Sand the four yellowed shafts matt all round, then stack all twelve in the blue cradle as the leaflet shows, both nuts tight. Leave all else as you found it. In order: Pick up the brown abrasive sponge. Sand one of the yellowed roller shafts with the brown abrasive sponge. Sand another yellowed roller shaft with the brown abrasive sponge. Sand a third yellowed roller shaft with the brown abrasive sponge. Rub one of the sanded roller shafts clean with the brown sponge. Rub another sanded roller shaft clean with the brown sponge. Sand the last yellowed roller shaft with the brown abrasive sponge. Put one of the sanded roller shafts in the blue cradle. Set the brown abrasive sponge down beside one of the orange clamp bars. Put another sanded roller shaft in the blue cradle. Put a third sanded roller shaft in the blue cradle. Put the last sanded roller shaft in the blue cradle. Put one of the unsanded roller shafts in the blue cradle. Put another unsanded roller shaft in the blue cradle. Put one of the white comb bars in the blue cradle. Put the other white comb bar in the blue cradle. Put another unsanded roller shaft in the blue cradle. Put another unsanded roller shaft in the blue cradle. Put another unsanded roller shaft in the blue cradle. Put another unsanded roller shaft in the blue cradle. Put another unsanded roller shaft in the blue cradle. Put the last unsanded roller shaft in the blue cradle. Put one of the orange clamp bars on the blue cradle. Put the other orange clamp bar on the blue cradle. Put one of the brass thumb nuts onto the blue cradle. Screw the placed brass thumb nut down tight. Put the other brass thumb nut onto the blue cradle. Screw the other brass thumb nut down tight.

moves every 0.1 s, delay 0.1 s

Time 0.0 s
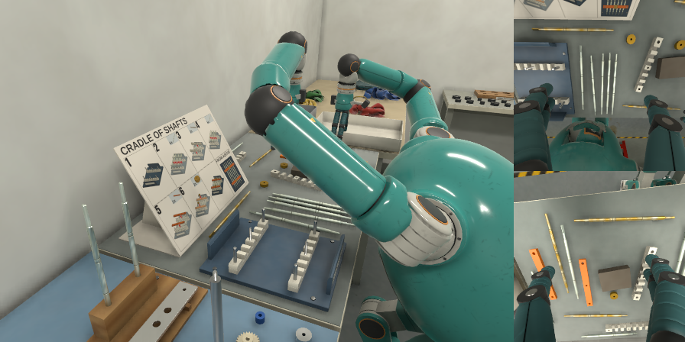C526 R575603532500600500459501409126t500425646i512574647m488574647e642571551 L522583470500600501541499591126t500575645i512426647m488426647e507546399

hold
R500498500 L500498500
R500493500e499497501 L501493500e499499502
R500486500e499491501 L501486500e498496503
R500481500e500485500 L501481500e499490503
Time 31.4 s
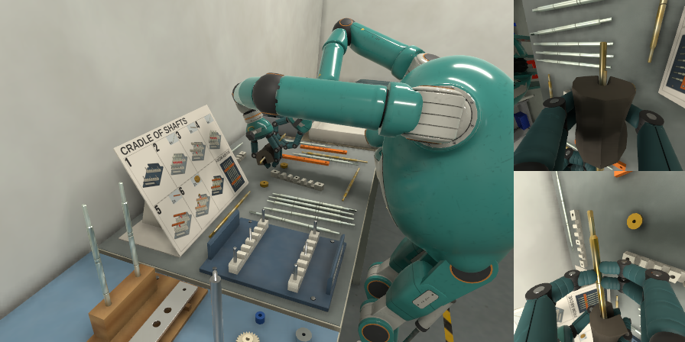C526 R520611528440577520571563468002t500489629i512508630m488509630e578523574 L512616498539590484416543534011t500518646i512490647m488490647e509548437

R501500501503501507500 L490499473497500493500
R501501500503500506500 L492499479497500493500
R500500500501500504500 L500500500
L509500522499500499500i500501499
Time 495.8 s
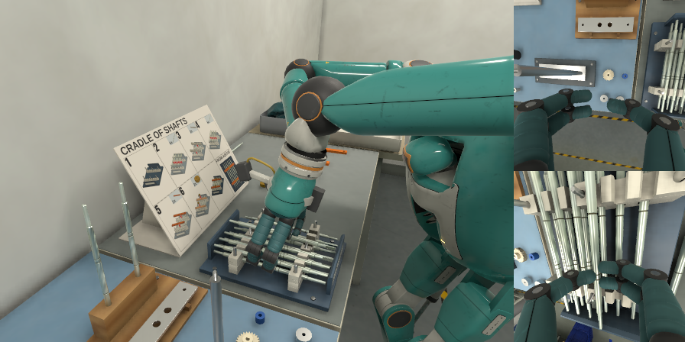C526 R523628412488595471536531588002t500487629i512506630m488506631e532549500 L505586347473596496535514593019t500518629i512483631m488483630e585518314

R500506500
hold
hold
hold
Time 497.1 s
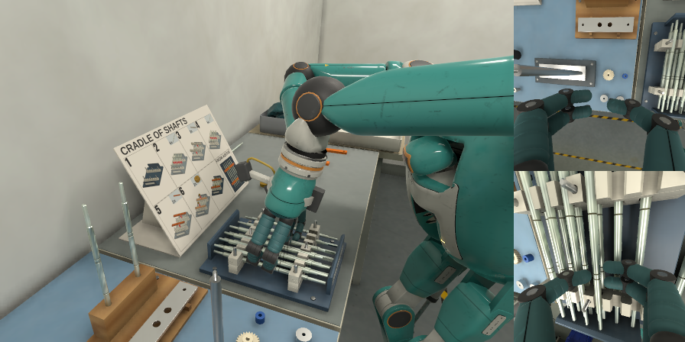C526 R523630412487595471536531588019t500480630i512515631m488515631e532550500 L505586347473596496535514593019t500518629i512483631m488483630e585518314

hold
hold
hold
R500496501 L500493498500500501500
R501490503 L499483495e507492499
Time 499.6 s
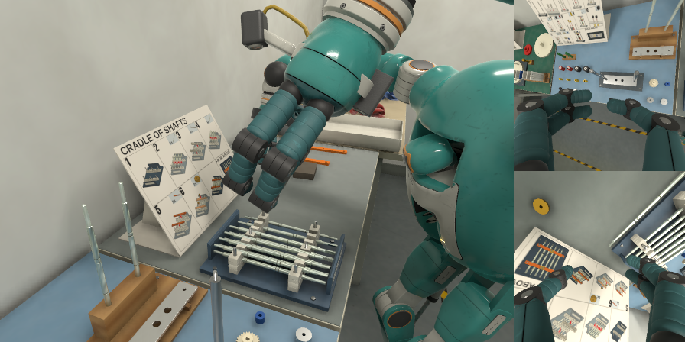C526 R502599476479595475527481406077t500453646i512546647m488546647e560533550 L501538308451585482529535589019t500518629i512483631m488483630e601510309

R498498507498508498500
hold
hold
hold
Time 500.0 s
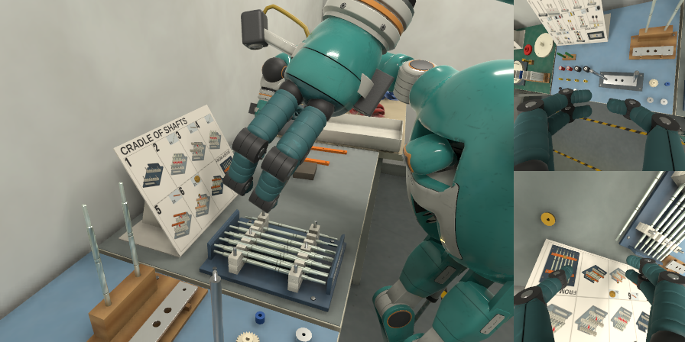C526 R501598479479594475516478404077t500453646i512546647m488546647e561532550 L501539308451585482529535589019t500518629i512483631m488483630e601510309

R500500500 B502495500
B506488500
B510480500
B513473499
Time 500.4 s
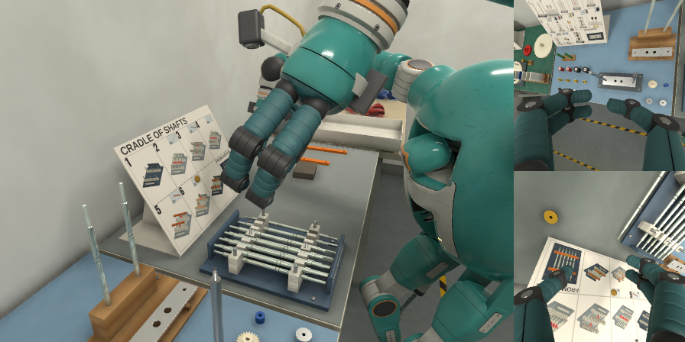C526 R498598483478595475516479404077t500453646i512546647m488546647e558532555 L499538312451585483528535589019t500518629i512483631m488483630e598510313

B514470499
B514471499
B513474500
B510479500
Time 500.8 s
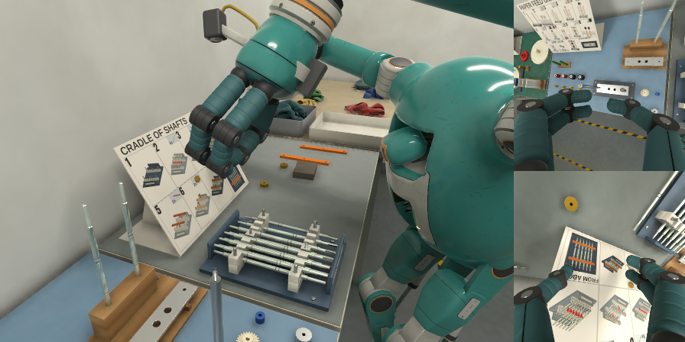C526 R490599495479594475516478404077t500453646i512546647m488546647e551532566 L490538325451585482529535589019t500518629i512483631m488483630e590510325

B506487500
hold
hold
hold
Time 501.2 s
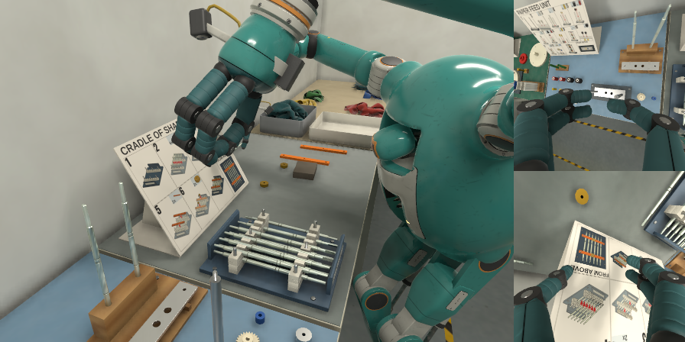C526 R488598498479594475516478404077t500453646i512546647m488546647e549532569 L488538328451585482529535589019t500518629i512483631m488483630e588510328

hold
L498500502
hold
hold
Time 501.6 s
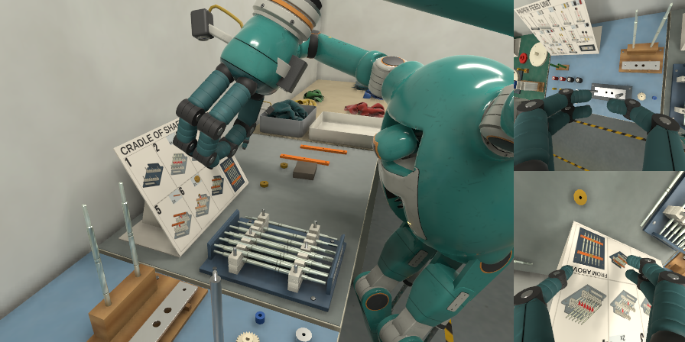C526 R488599498479594475516478404077t500453646i512546647m488546647e549532569 L488538328451585483529535589019t500518629i512483631m488483630e588510328

hold
hold
hold
R503506506500501500500
R507514513500502500500
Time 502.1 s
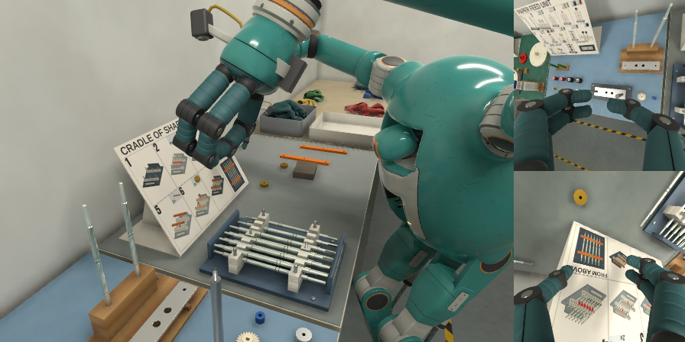C526 R488599498478594475516478404077t500453646i512546647m488546647e549533570 L488538327451585483529535589019t500518629i512483631m488483630e588510328

R513525524499504500500
R517534534499505500500
R519539540499506499500
R517538543499507499500
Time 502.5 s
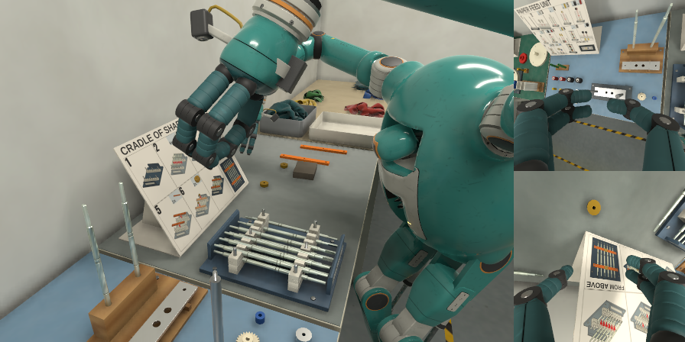C526 R494611510477594476510477403077t500453646i512546647m488546647e559535577 L488538327451585483529535589019t500518629i512483631m488483630e588510328

R508528548499509500500
R496516553499510500500
R482507554498511499500
R471502552498512499500
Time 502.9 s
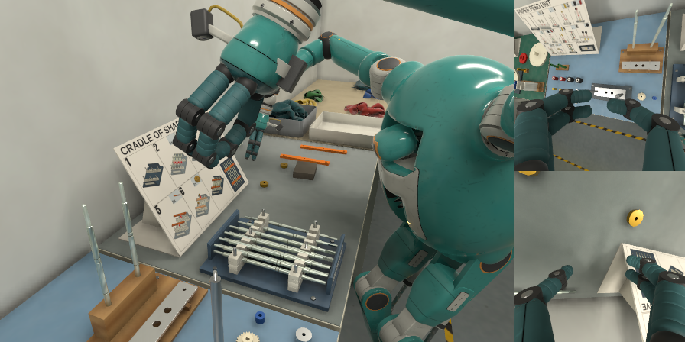C526 R495621531475594477496475403077t500453646i512546647m488546647e567535581 L488538327451585483529535589019t500518629i512483631m488483630e588510328

R462500549498512500500
R458499546498511500500e482509493
R458500542499511500500e477510490
R460499539499510500500e477513489
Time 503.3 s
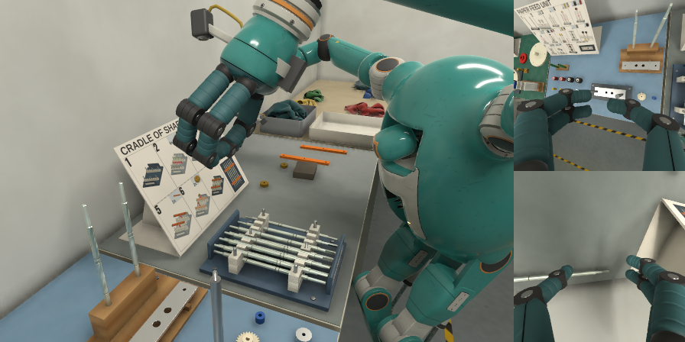C526 R478621551472593478479471406077t500453646i512546647m488546647e560538579 L488538327451585483529535589019t500518629i512483631m488483630e588510328

R471500529499508500500e482512491
R481499519499505500500e488508493
R491499509500503501500
hold
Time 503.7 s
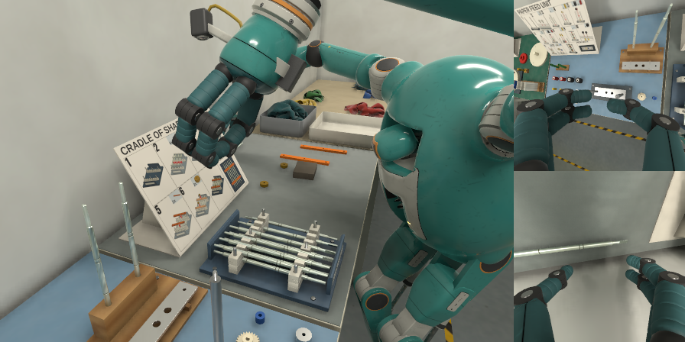C526 R466621562470593478470469410077t500453646i512546647m488546647e554542575 L488538327451585483529535589019t500518629i512483631m488483630e588510328

R500500500
hold
hold
R499504500
R499510499
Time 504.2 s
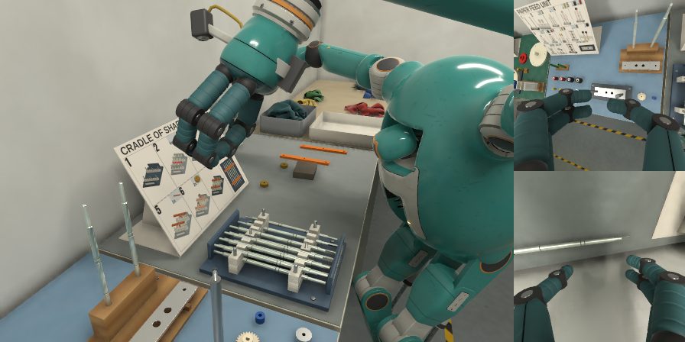C526 R466621562470593479470470410077t500453646i512546647m488546647e554542576 L488539327451585483529535589019t500518629i512483631m488483630e588510328

R498518498500499499500
R497523497
R498522498501499500500
R500517499
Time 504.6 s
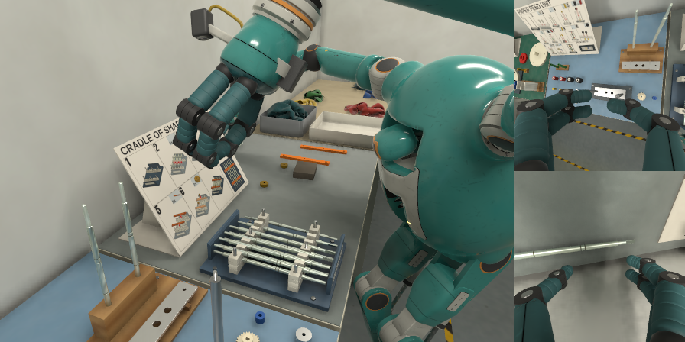C526 R465628561471593479470470410077t500453646i512546647m488546647e552546574 L488539327451585483529535589019t500518629i512483631m488483630e588510328

R503511499
R506507497
R511503495
R514501494
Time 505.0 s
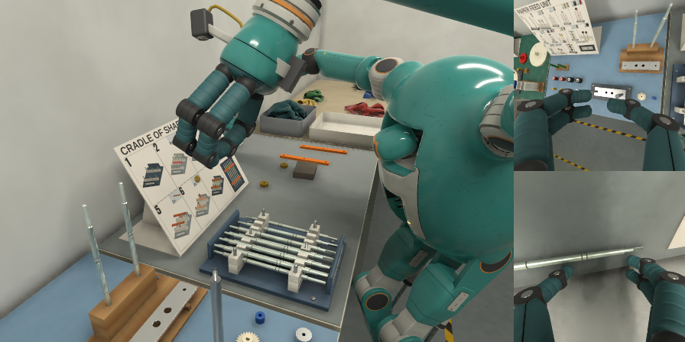C526 R467634560470593479470470409077t500453646i512546647m488546647e553547575 L488538327451585483529535589019t500518629i512483631m488483630e588510328

R516501494499500500500
R516502493
R516502493
R516502494t500499500
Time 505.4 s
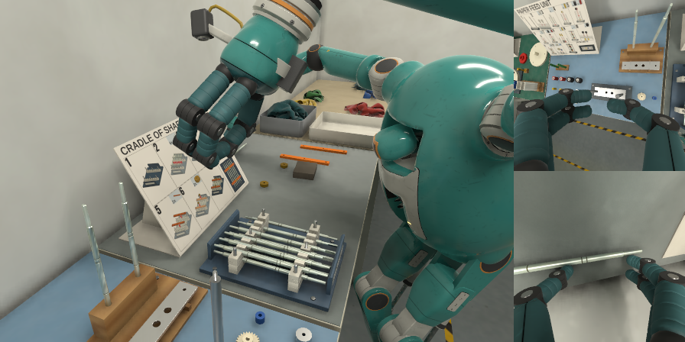C526 R473633558470593479471470409076t500453645i512546647m488546647e557544578 L488539327451585483529535589019t500518629i512483631m488483630e588510328

R514502495
R510502496
R506502497t500498500
R503502499
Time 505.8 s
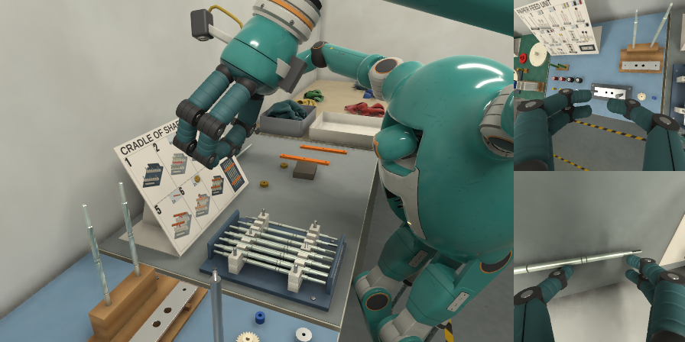C526 R478633556470593479471470409076t500453645i512546647m488546647e560542579 L488539327451585483529535589019t500518629i512483631m488483630e588510328

hold
hold
R500497500
R500491501500499500500t500502499i500496498m500496498
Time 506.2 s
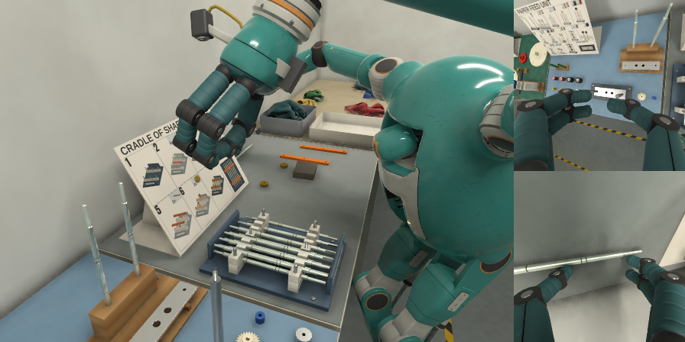C526 R478633556470593479471470409076t500453645i512546647m488546647e560542579 L488539327451585483529535589019t500518629i512483631m488483630e588510328

R499484502502495500500t500509492i500488487m500488487
R499482503505488500500t500512488i500488486m500488486
R501489505510476499500t500512486i500488487m500489487e495494497
R504497507515465498500t500510490i500490493m500490493
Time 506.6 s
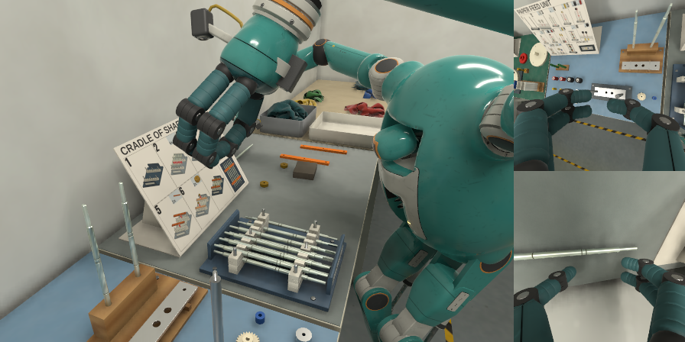C526 R478627557473594480483475405054t500463637i512534635m488534635e560539579 L488538327451585483529535589019t500518629i512483631m488483630e588510328

R505500508516459497500i500489497m500489497
R506502508515456496500i500490499m500490499
R506502508514455495500t500502500i500495500m500495500
R506502508512456495500t500505500i500495500m500495500
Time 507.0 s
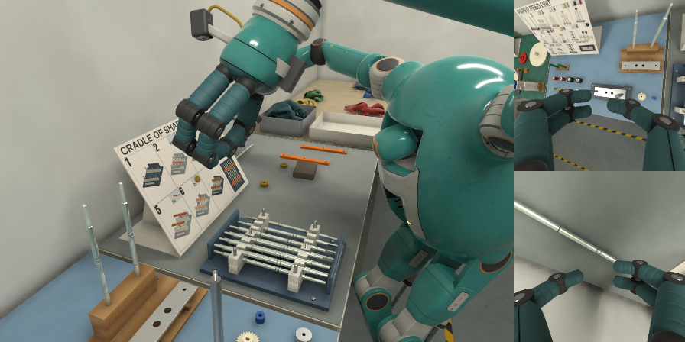C526 R481628561486598489543496410035t500471629i512523631m488523631e557541577 L488538327451585483529535589019t500518629i512483631m488483630e588510328

R505503508511457494500t500508500i500496500m500496500
R505502508509460493500t500505500e490503494
R504502505506469494500t500504500e491500494
R502501503503480496500t500503500
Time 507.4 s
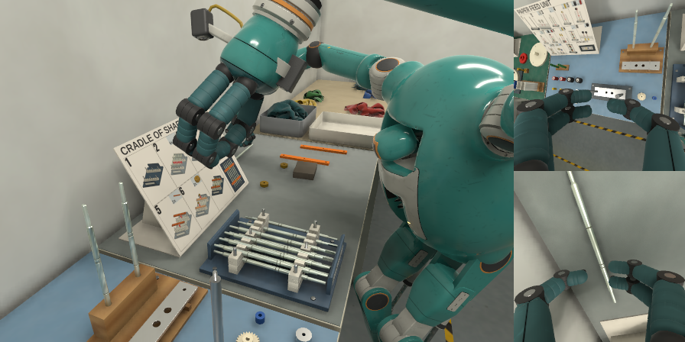C526 R483629564498600498587501451025t500477629i512518630m488519631e553542575 L488539327451585483529535589019t500518629i512483631m488483630e588510328

R501500501502490498500t500504500
Rt500501499i500498499m500497499
Rt500502500i500499500m500499500
Rt500502499i500498499m500498499
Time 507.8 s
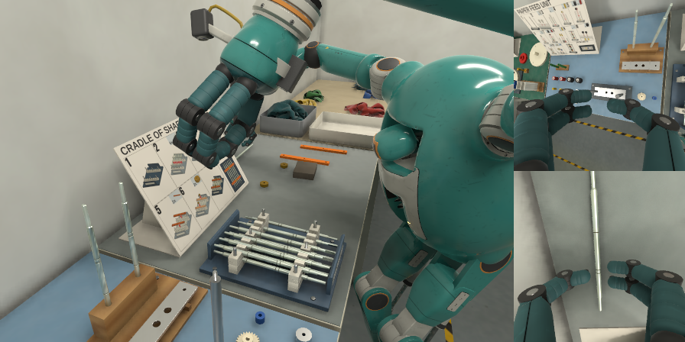C526 R484629565500600501593500463020t500480629i512517630m488517630e553542574 L488538327451585483529535589019t500518629i512483631m488483630e588510328

Rt500501500i500501500m500501500
hold
Rt500500501i500501501
hold
R500501500
R500504501
R500509501
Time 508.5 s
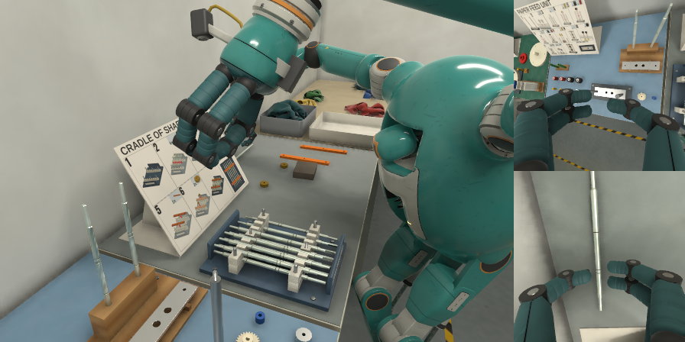C526 R484629565500600501593500463020t500481630i512518631m488518630e552543574 L488538327451585483529535589019t500518629i512483631m488483630e588510328

R500516502
R499523503
R499523502
R500519502
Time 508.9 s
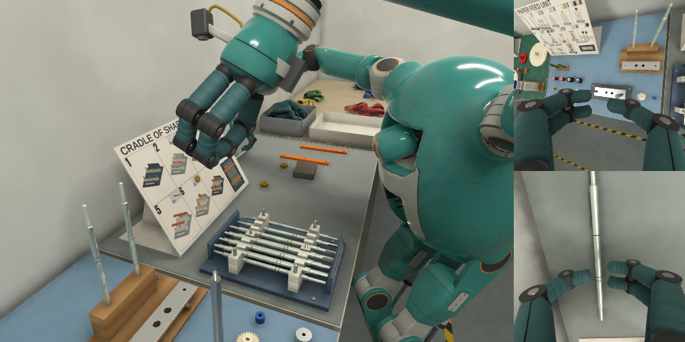C526 R483637566501600500593499463020t500481630i512518631m488518630e550547573 L488539327451585483529535589019t500518629i512483631m488483630e588510328

R500514501
R500509500
R500504500
R500501500
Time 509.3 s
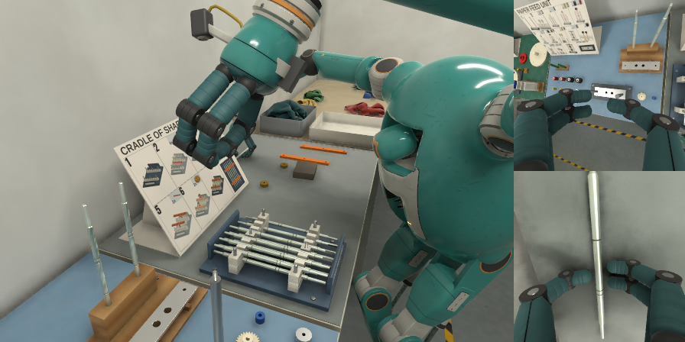C526 R483642566500600500593500463020t500481630i512518631m488518630e550549573 L488538327451585483529535589019t500518629i512483631m488483630e588510328

hold
Rt500505500i500496500m500496501
Ri500495500
Rt500505500i500495500m500495500
Rt500504500i500495500m500495500
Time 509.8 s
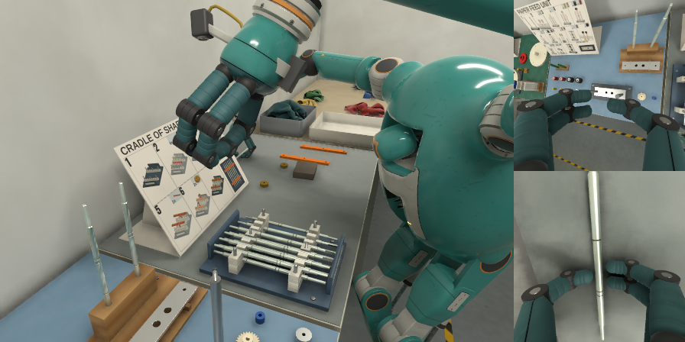C526 R483642566500600500593500463014t500484630i512515631m488516631e550549573 L488538327451585483529535589019t500518629i512483631m488483630e588510328

Ri500495500m500495500
Rt500498500i500495500m500495500
Rt500499500i500499500m500499500
Rt500506496i500495497m500495497
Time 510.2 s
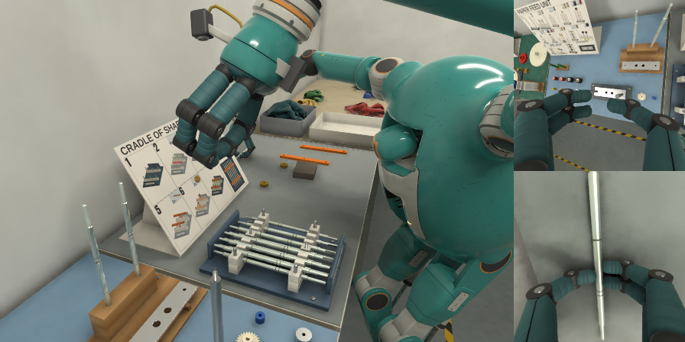C526 R483642566500600500593500463007t500486630i512510631m488510631e550549573 L488538327451585483529535589019t500518629i512483631m488483630e588510328

Rt500515490i500490494m500491494
Rt500519486i500486491m500486491
Rt500517488i500486491
Rt500518488i500485491m500485492
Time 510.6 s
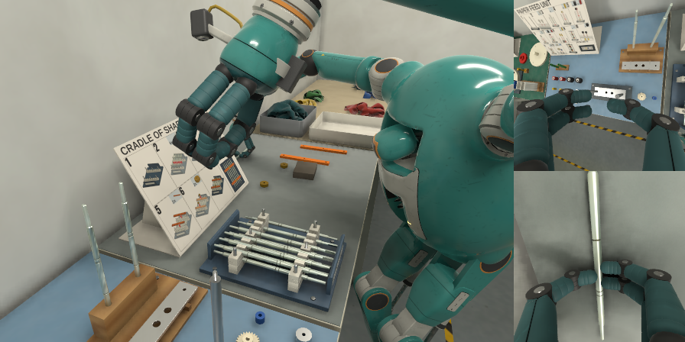C526 R483642566500600500593500463003t500489628i512509630m488509630e550549573 L488539327451585483529535589019t500518629i512483631m488483630e588510328

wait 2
Rm500485491
hold
R500498500
R500494500
R500484499
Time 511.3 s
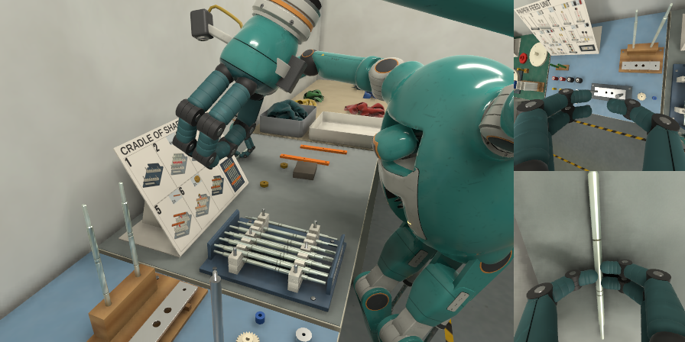C526 R484641566501600500593500463003t500490629i512509630m488509630e550549573 L488539327451585483529535589019t500518629i512483631m488483630e588510328

R502475496500499501500
R511468485499495501500
R522465471498491500500
R529464462497488501500
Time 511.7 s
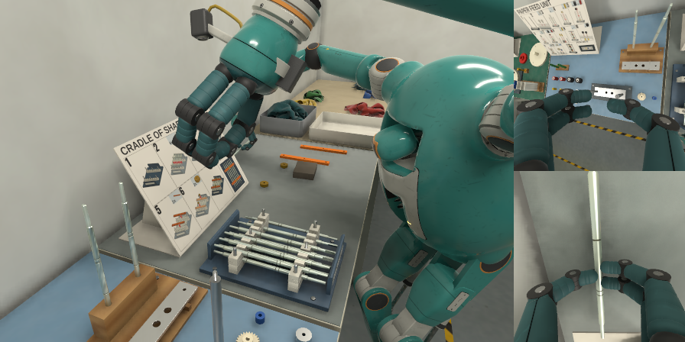C526 R488628560499600499595500470003t500490629i512509630m488509630e556541577 L488538327451585483529535589019t500518629i512483631m488483630e588510328

R531465458497486501500
R532466457497485501500
R530467455496485501500
R528472452496485501500
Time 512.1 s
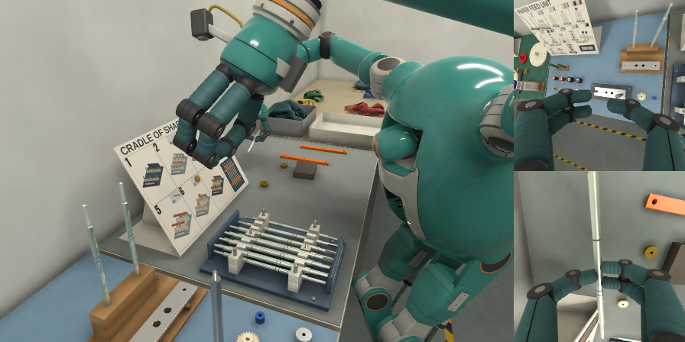C526 R502613542497600495600503491003t500490629i512509630m488509630e566533580 L488538327451585483529535589019t500518629i512483631m488483630e588510328

R525477448497484501500
R522485444497482501500e492495495
R518491442497481502500
R515496439497481503500
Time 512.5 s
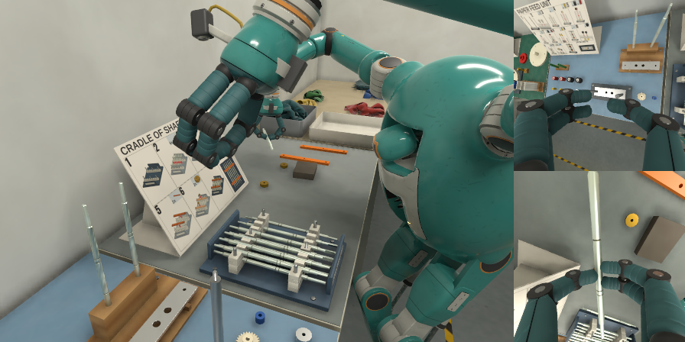C526 R512606518496599491598506517003t500490629i512509630m488509630e564531579 L488539327451585483529535589019t500518629i512483631m488483630e588510328

R514499437497481503500
R514500436496481503500
R514500437497481504500
R514500437497481504500e460506467
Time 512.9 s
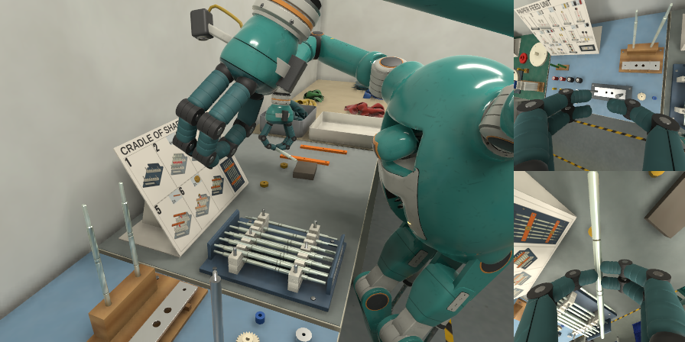C526 R519606491494599485589512544003t500490629i512509630m488509630e548535569 L488538327451585482529535589019t500518629i512483631m488483630e588510328

R513500437497482504500e460505462
R511502438498482505500e461508457
R508505439498482505500e463511452
R503507439498482505500e467512449
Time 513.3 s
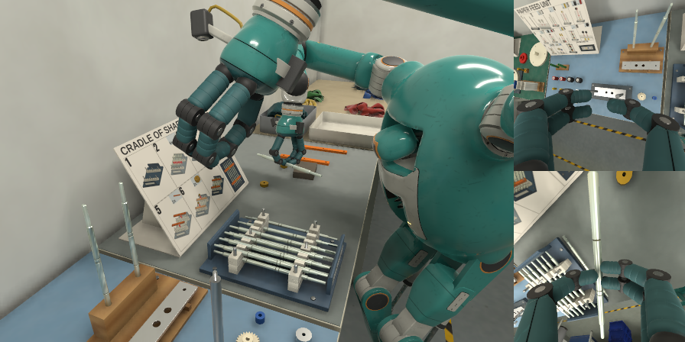C526 R524607464492598480573520566002t500490629i512509630m488509630e531538550 L488538327451585482529535589019t500518629i512483631m488483630e588510328

R498512440498482505500e472514447
R492514440498483506500e477514447
R489518441498484506500e482516447
R488519444498485506500e487517450
